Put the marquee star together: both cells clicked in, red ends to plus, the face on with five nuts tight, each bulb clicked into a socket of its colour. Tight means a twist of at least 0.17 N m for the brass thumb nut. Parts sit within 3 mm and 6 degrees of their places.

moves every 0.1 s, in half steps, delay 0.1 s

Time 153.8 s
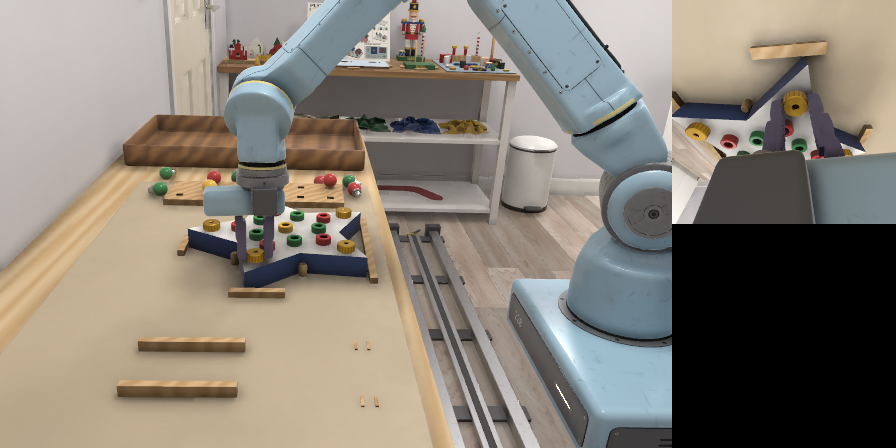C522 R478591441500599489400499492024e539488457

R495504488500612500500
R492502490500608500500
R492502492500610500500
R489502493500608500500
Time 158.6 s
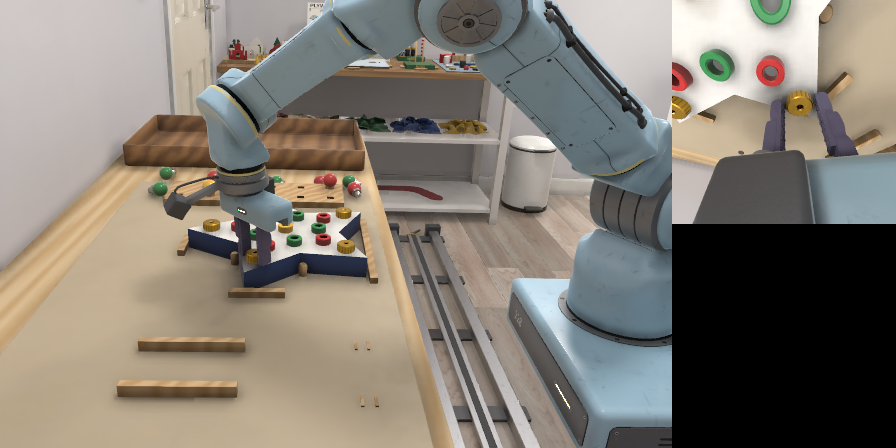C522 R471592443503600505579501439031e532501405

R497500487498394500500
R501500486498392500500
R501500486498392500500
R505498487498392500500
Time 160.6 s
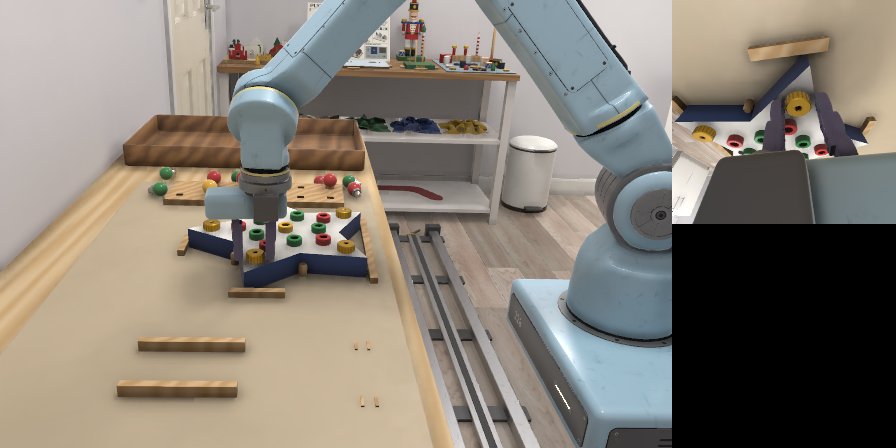C522 R478591442499600500402499480031e539487451

hold
R498500500500500500500
hold
hold
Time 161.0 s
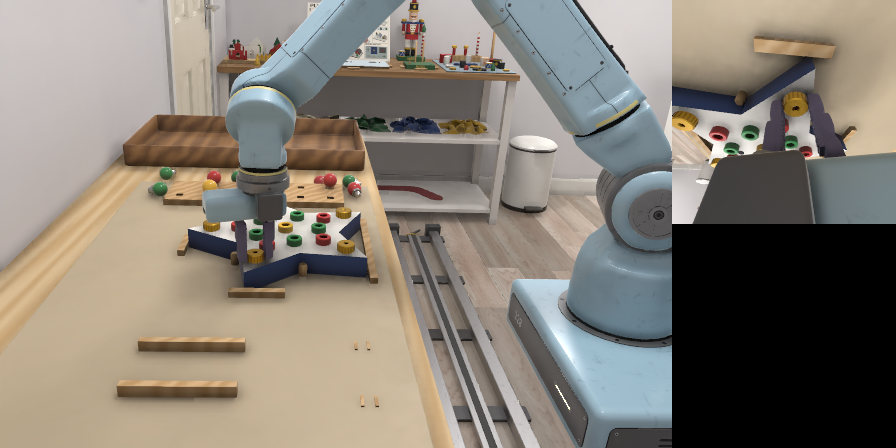C522 R477591442499600500406499466024e538487452

hold
hold
R500500498500530500500
R501500494500562500500
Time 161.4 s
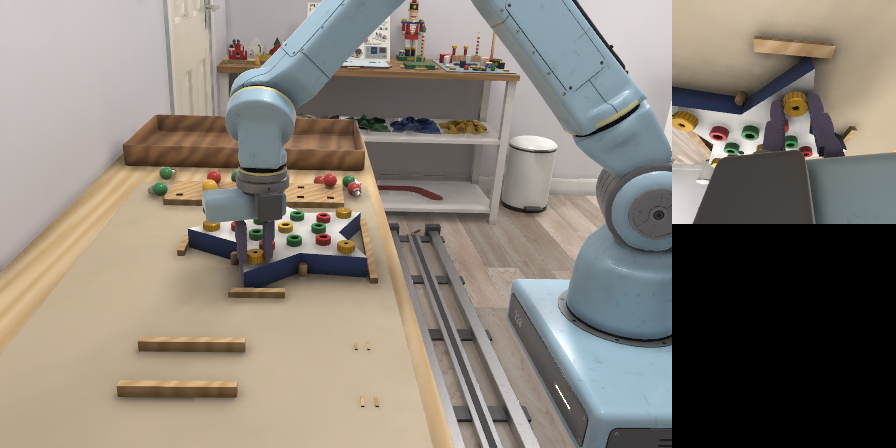C522 R477591442499600500405499469023e538487452

R500500492500586500500
R498500489500604500500
R497500489500614500500
R494500490500616500500
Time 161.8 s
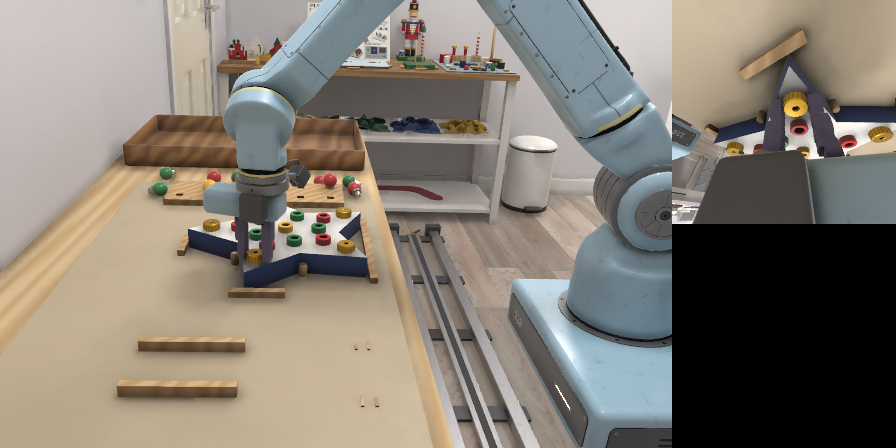C522 R477591440499600500407499537023e538487446

R492500492500612500500
R491500494500614500500
R489500495500616500500
R488500497500614498500
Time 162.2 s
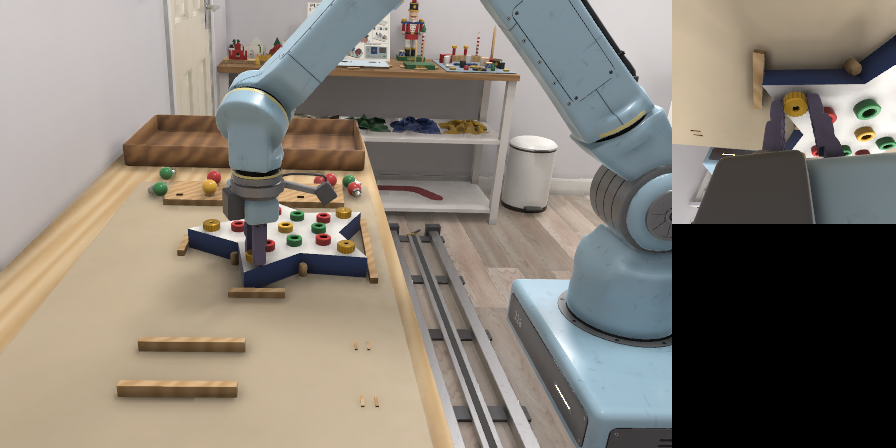C522 R475591438499600500467500595023e538487437

R487500501500614498500
R489500503500614500500
R490500506500614500500e493514453
R492500506500612500500
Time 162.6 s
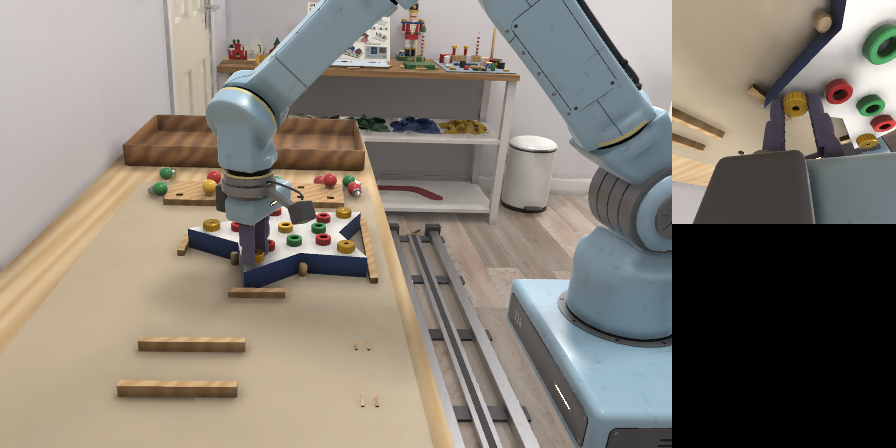C522 R473591438500600500551500586023e536489428

R492500508500614500500
R493500511500614500500
R497500512500612500500
R500500510500612500500
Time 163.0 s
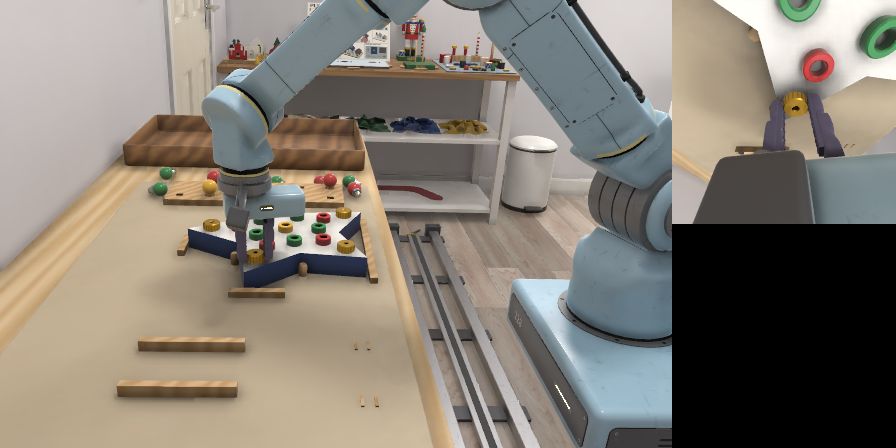C522 R472592440500600500598500518023e534493418

R502500511500614500500
R504500509500614500500
R506500510500614500500
R508500508500614500500
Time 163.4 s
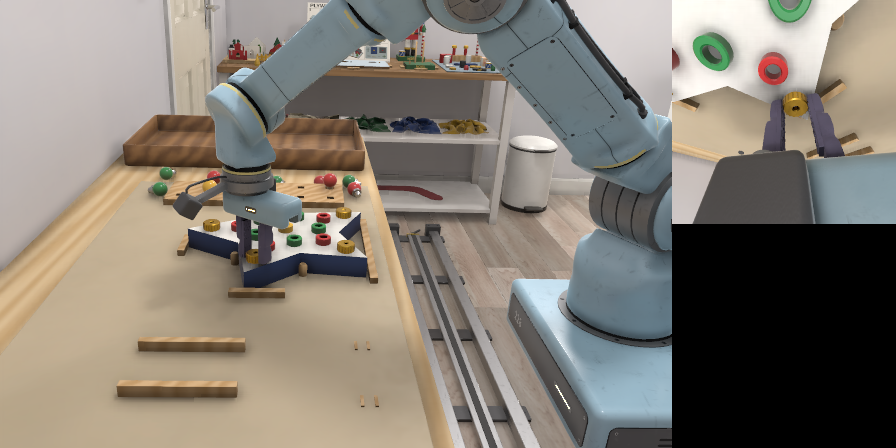C522 R472592442500600499578500437023e533498409

R509500504500616500500
R512500503500614500500
R512500501500614500500
R511500498500614500500
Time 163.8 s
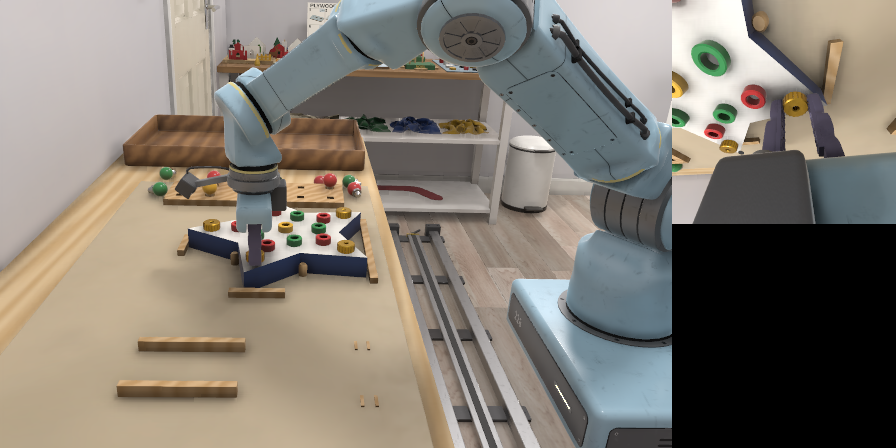C522 R474592444499600499503499400023e532504399

R511500497500614500500
R510500494500608500500
R508500494500596500500
R503500495500572500500e495550462
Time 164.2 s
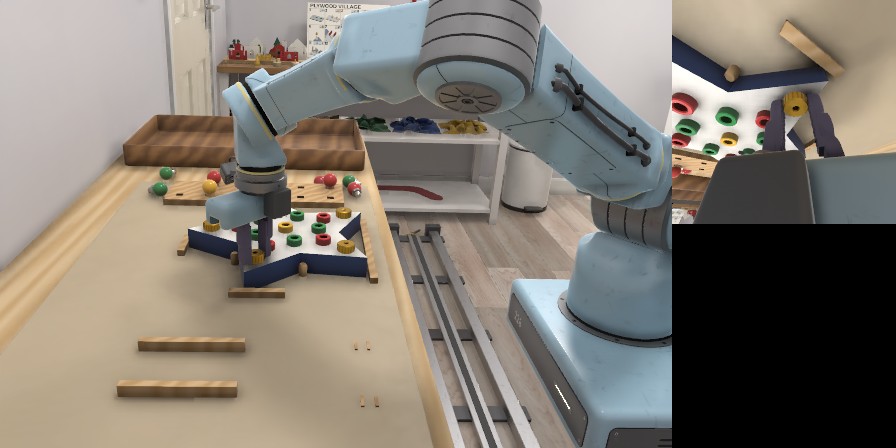C522 R477592443499600499428499431023e531514388

R501500496500540500500
R500500498
hold
hold
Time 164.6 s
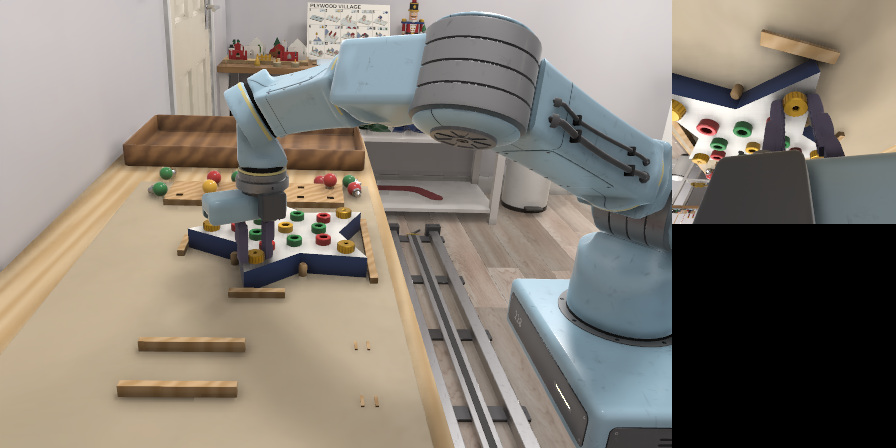C522 R477592442499600499412499452023e531521383

R500500500500500500510
R500500500500494500507
R501500504500472500500
R500500508500444500500
R495500511500418500500
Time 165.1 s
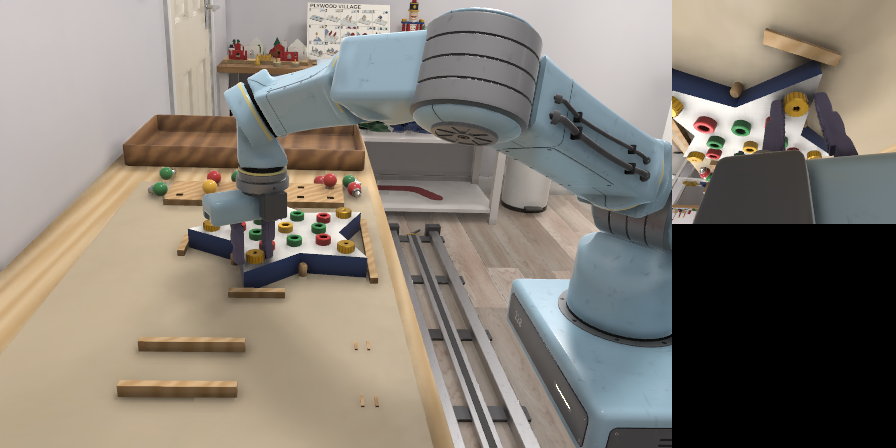C522 R477592442499600499417499444031e531519384

R491500510500400500500
R488500507500392500500
R485498503500390500500
R485498501500390500500
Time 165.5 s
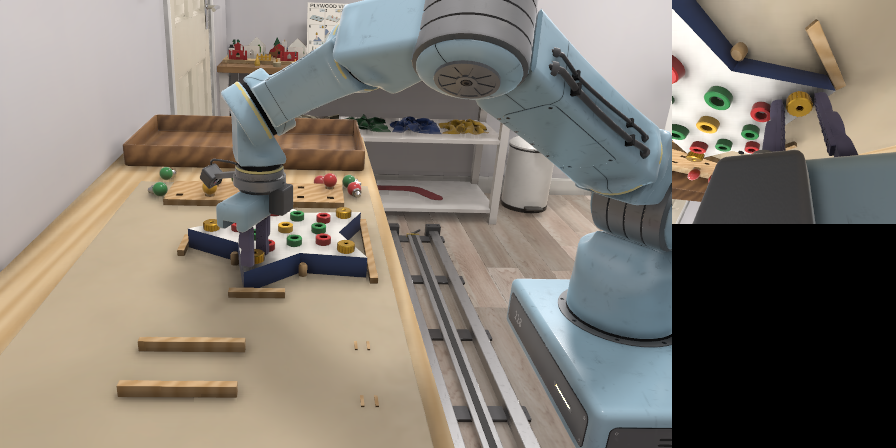C522 R475592444499600500473499404031e531510393

R486500499500390500500
R487500495500390500500
R488500491500390500500
R490498489500392500500e504478536
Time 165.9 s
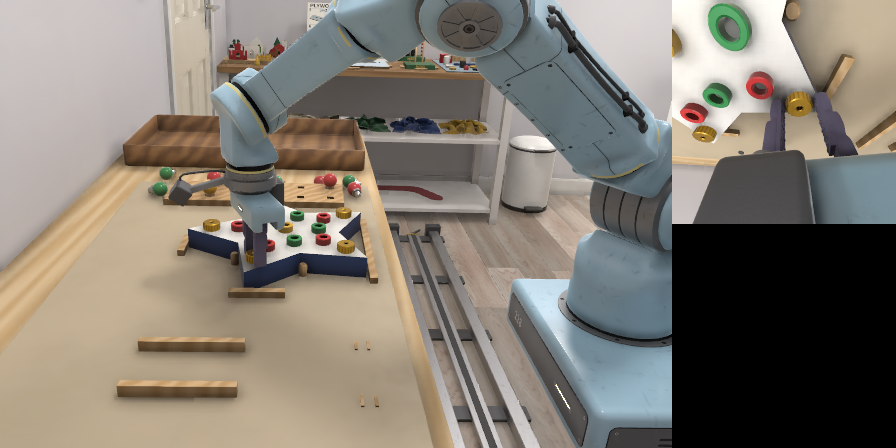C522 R472592444499600500553500415031e532502404

R493500488500390500500
R495500486500392500500
R497500487500392500500
R501500486500392498500
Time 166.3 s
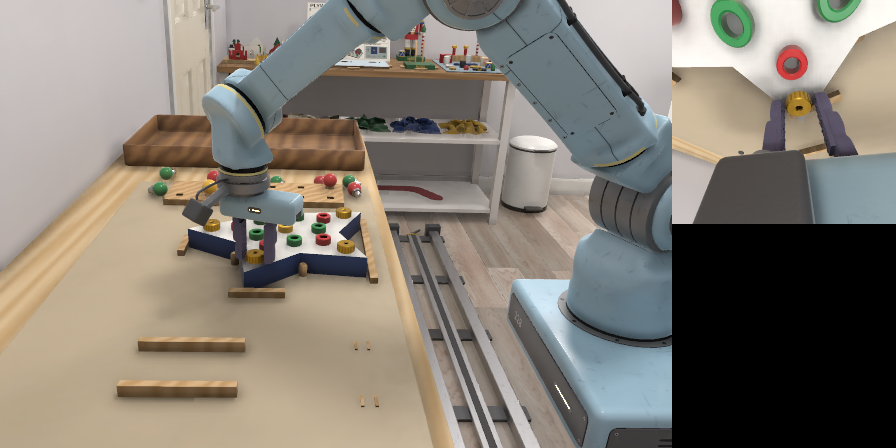C522 R471592441499600500598501481031e533496412

R504500484500392500500
R507500487500390500500
R509500490500390500500
R511500490500392500500
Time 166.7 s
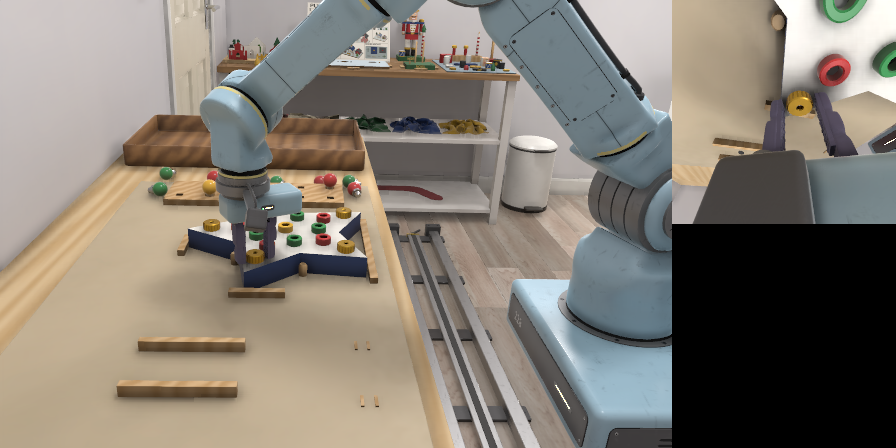C522 R471592438499600500580501559031e535492420

R514500493500392500500
R515500497500392500500
R515500499500390500500
R514500501500390500500
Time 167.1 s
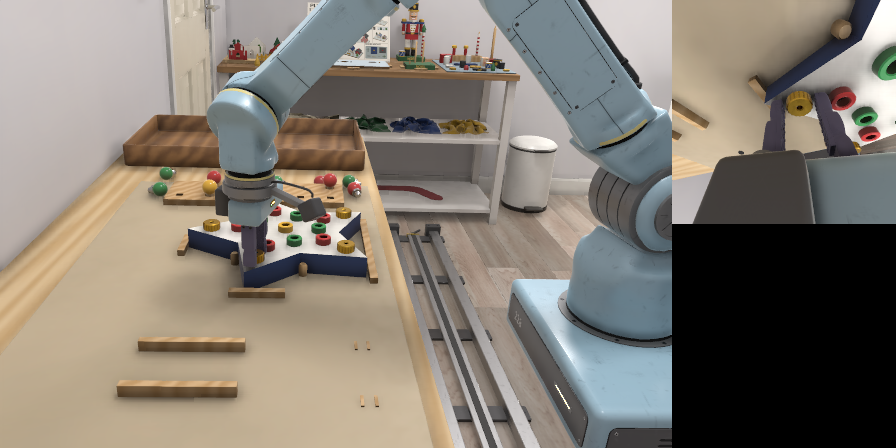C522 R474592437499600499511501599031e537489429

R514500503500390500500
R512500509500392500500
R510500511500392500500
R507500512500390500500e506496536
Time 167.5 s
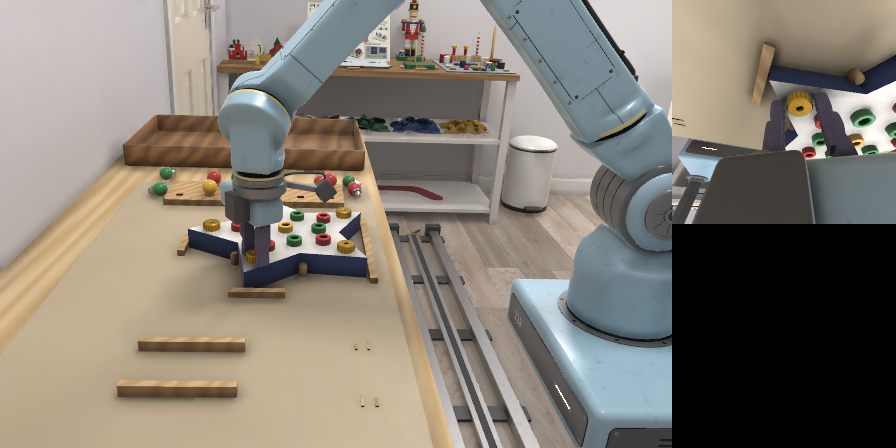C522 R477592438500600500434500575031e538487438

R507500512500390500500
R503500513500390500500
R499500514500396500500
R495500511500410500500
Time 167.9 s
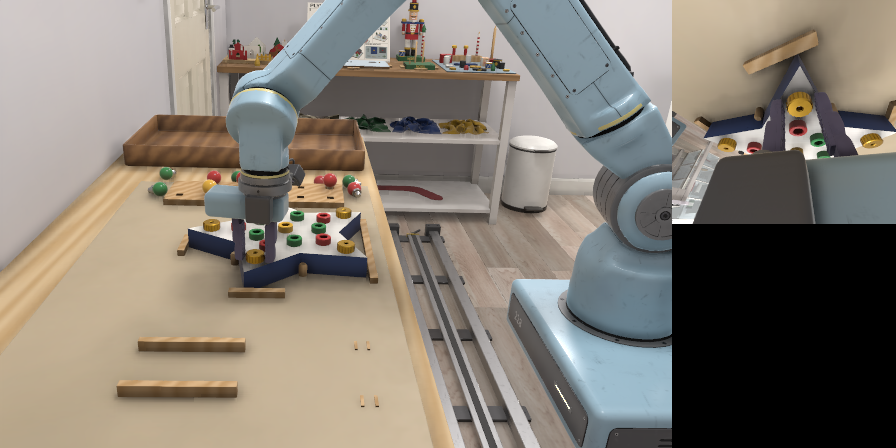C522 R478592441500600500400500503031e539486447

R492500506500430500469
R495500503500462500500
R498500501500488500500
hold
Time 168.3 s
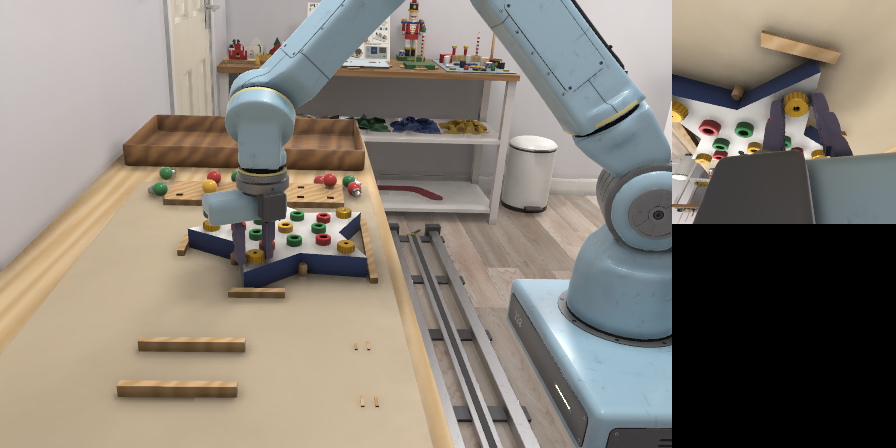C522 R477592442500600500412500452024e538488453

hold
hold
R500500500
hold
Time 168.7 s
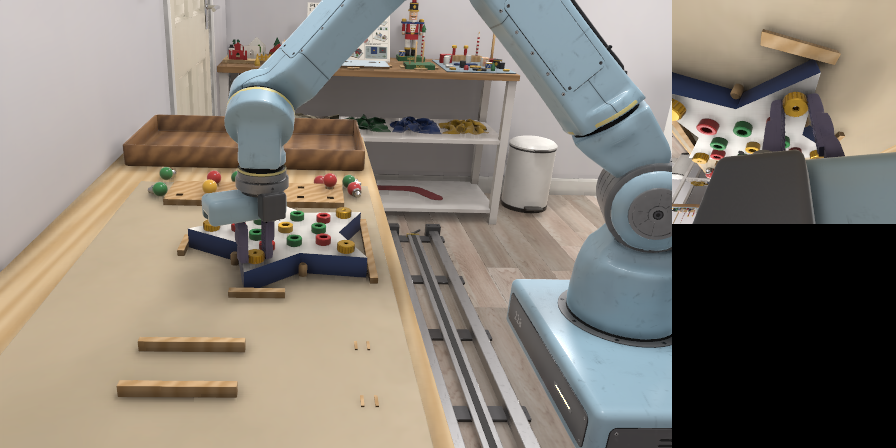C522 R477592442500600500412500452023e538488453

hold
R500500498498528500500
R501500494498558500500
R502500492500584500500
R500500490500600500500
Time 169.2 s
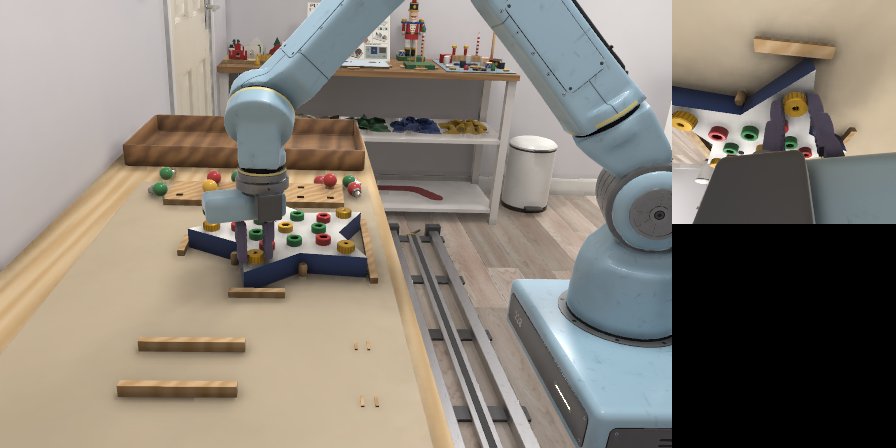C522 R477592442500600500404500472023e538487451

R498500489500608500500
R497500489502610500500
R494500490502608500500
R494500492500610500500
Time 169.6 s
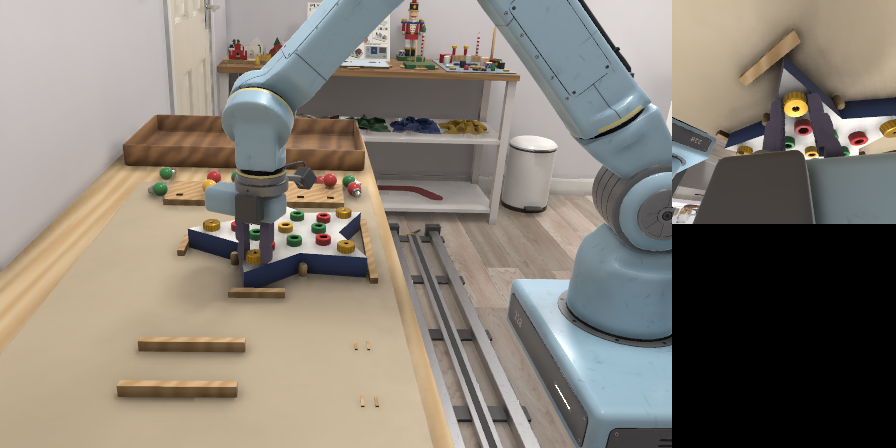C522 R477592439500600500412500547023e538487443

R491500494500610500500
R491500496500610500500
R490500498500608500500e493508453
R490500500500608500500
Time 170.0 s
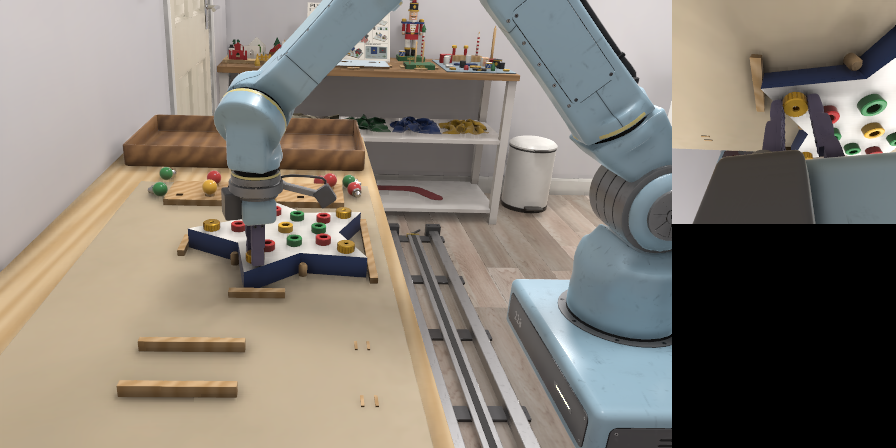C522 R475592438499600499476500597023e537488434

R489500502500608500500
R491500504500610500500
R492500506500608500500
R492500508500610500500
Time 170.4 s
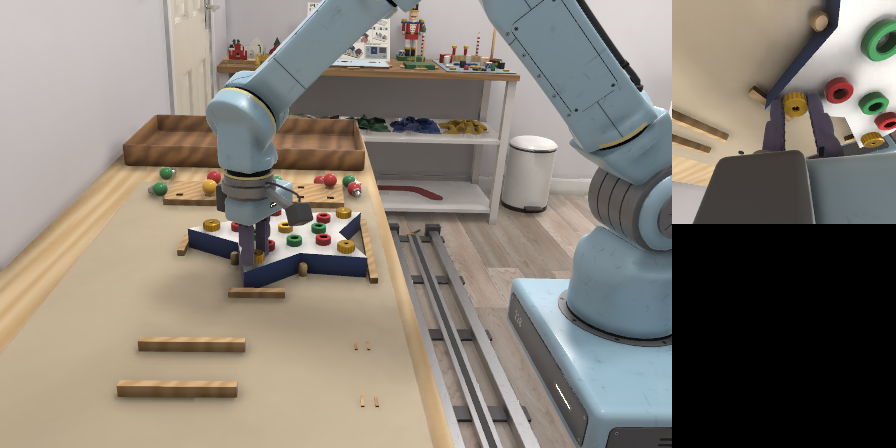C522 R473592438499600500555501583023e536490424

R494500509500610500500
R496500509500608500500
R498500510498610500500
R500500510500610500500
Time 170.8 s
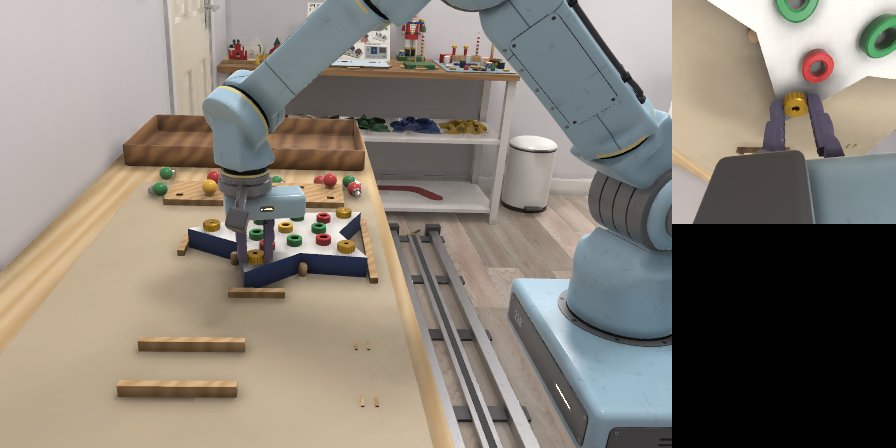C522 R472592440499600500599501516023e534494416

R503500511500610500500
R504500509500610500500
R506500508500610500500e495532452
R509500506500610500500e496534450
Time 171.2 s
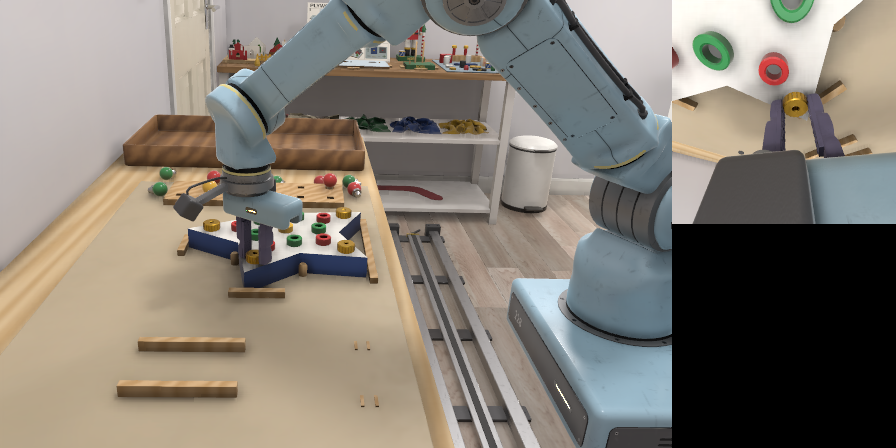C522 R472592442500600500579500438023e533499407

R509500504500608500500
R510500502500610500500
R510500500500608500500
R511500498500606500500
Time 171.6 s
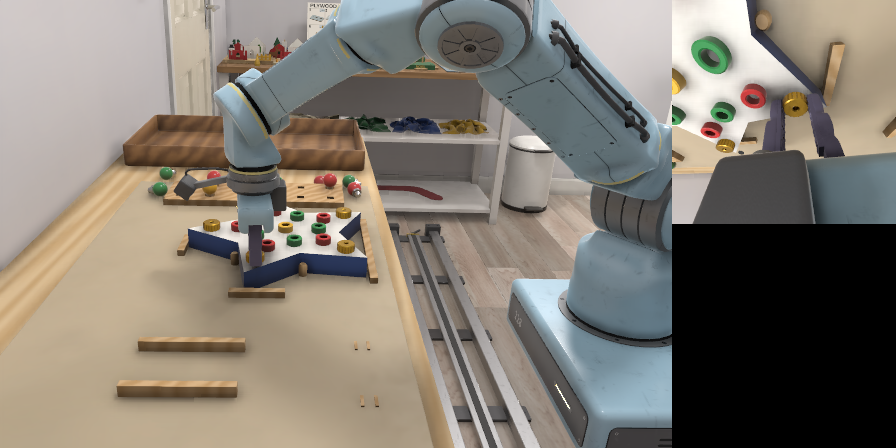C522 R474592444500600500507500400023e532506397

R509500496500592500500
R505500495500572500500
R505500497500552500500
R503500497500540500500
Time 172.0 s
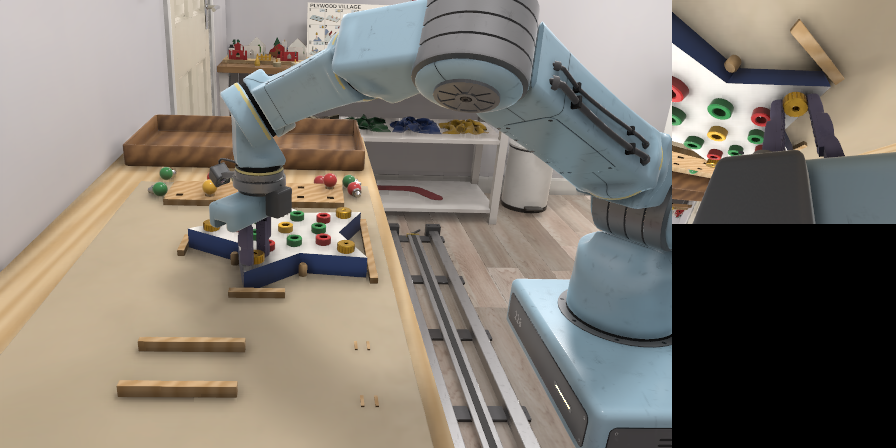C522 R476592443500600499443499418023e531514388

R502500499500528500500
R500500498500520500500
R500500498500512500500
hold
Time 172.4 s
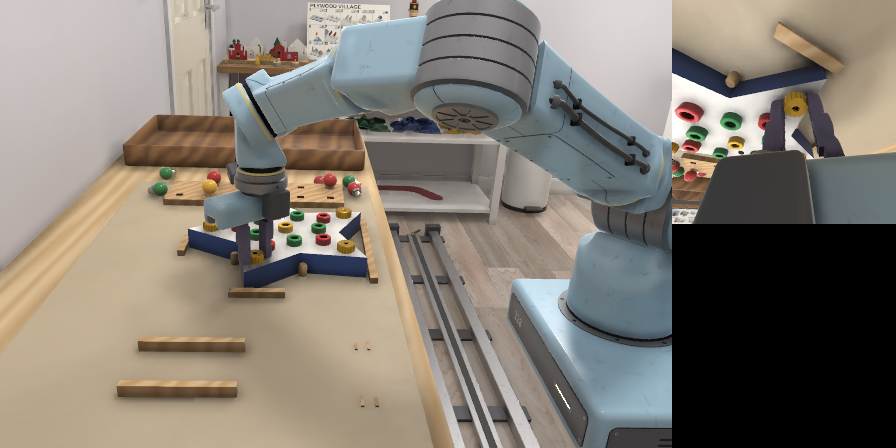C522 R477592443500600499426499433023e531517386

hold
R500500500500502500510
R500500500500502500508
R500500500500500500500
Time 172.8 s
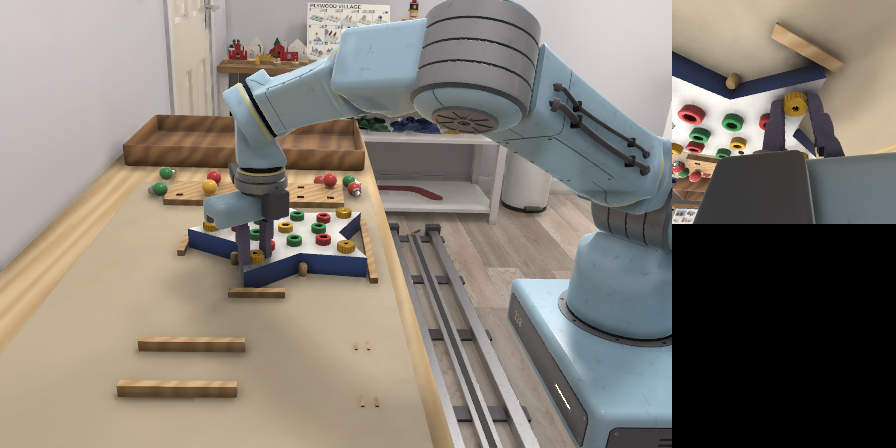C522 R477592443500600500425499434026e531518386

hold
R500496500
R503488503
R503470503
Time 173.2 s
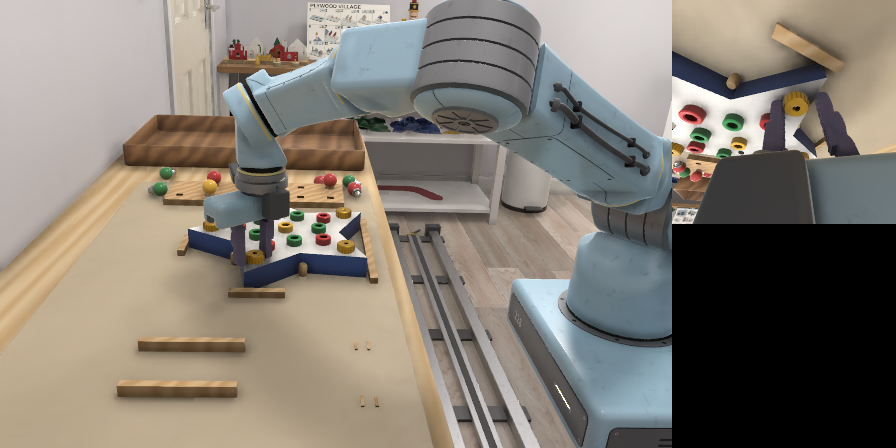C522 R477592443500600500425499434031e531518386

R503450503
R505446514
R509460531499500498500
R513480557495498495505
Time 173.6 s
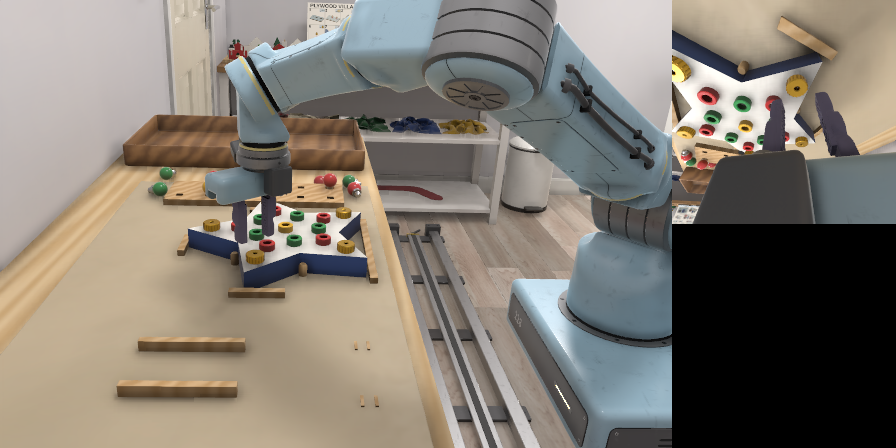C522 R478583444499600500425499434031e534512387

R521494585491498494500
R526498605491498494500
R528500616492496492500
R528500616492496490500
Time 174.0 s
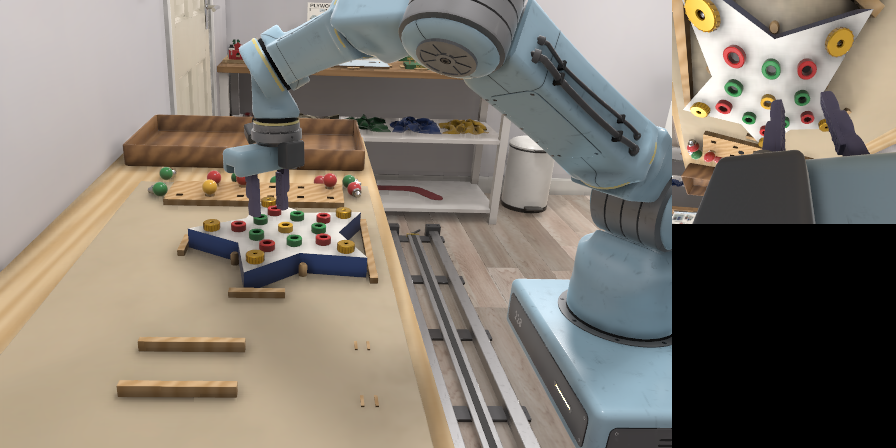C522 R482580461503600495426499433036e528507402

R530500616492496492500
R529500618492496492500
R530500616492496492500
R530502616490498489500
